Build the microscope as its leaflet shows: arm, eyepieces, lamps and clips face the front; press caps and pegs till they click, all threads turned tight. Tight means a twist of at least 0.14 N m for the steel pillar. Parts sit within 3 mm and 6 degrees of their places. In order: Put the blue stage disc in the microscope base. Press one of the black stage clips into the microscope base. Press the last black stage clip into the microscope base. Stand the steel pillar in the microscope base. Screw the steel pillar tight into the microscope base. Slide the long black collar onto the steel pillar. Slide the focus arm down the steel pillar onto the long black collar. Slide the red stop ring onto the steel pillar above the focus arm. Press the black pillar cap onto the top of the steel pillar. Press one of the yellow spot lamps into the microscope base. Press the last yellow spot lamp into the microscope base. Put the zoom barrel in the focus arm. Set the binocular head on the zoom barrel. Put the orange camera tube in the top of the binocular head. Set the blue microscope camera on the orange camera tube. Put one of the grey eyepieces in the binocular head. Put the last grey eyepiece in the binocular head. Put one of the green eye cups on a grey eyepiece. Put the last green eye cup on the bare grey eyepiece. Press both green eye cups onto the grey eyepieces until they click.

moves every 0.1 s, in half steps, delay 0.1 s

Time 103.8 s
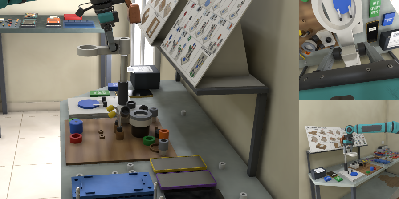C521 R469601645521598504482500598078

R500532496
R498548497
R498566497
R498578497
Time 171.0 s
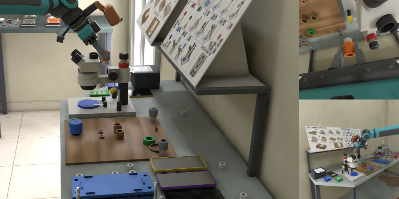C521 R465601625561579512482499598029

R439448597
R453462575
R470486546
R485504524
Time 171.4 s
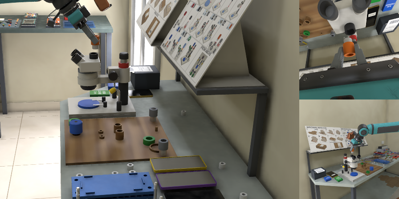C521 R455594640560579511482500598029

R493510507
R498510501
hold
hold
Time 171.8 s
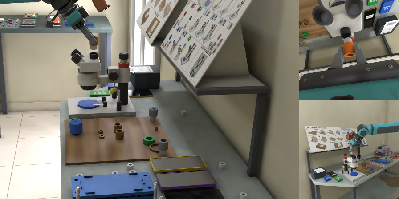C521 R454595642560579511482500598029

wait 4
R500498496
hold
hold
hold
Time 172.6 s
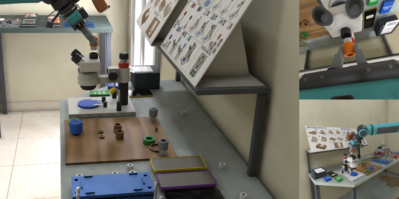C521 R454596642560579511482500598029

R498504494
R497510492498500501500
R498516494
R498518497
R499520498
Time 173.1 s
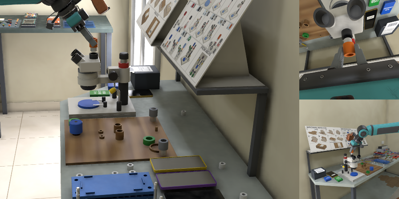C521 R454597642560580511482500598029

R498520497
R500520496
R500520496
hold
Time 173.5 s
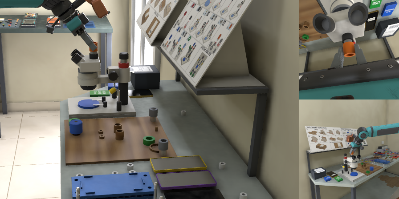C521 R454601642560580511482500598029

R499506498
hold
hold
hold
R499498498500500500512
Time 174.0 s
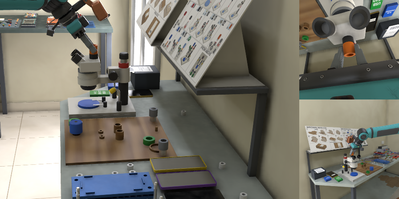C521 R454603642560580511482500598029

hold
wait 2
R498496497
R487482494
R476466492
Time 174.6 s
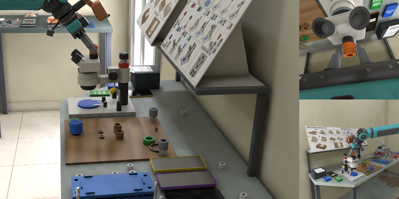C521 R454603642560580511482501598041

R467456490
R465456487500502500500
R469468470500506500500
R470480446501512502500
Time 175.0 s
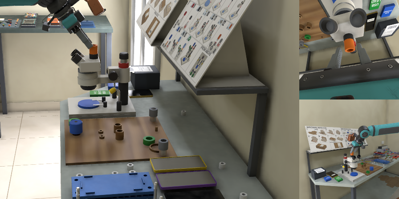C521 R450598640560580510482500598041

R469496408501518502500
R467510379502520503505
R469534360503514505500
R475556357504508507509
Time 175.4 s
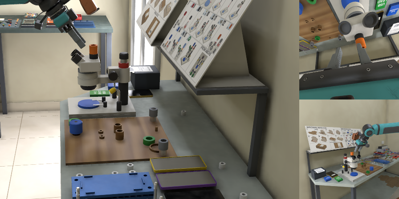C521 R445596629560580506490500600042

R480580365506506510500
R484598375509508513500
R482608380505508518500
R482612383500506522500
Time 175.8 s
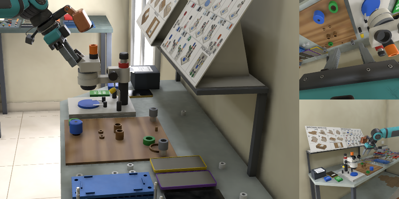C521 R441608607556583506495496600051

R485614391494494523500
R489614402491484520500
R495606422491476515500
R501590442491476513500
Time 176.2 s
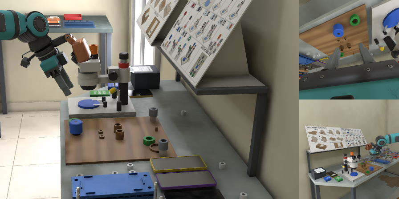C521 R439626589545589506494496600051

R506568465493482507500
R509550485
R507530496498494501500
hold
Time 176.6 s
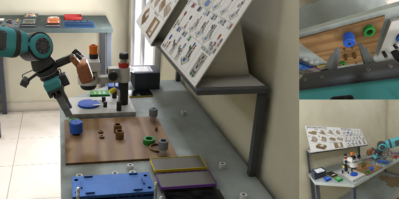C521 R440640582540591507483500599051

hold
R499498498
hold
hold
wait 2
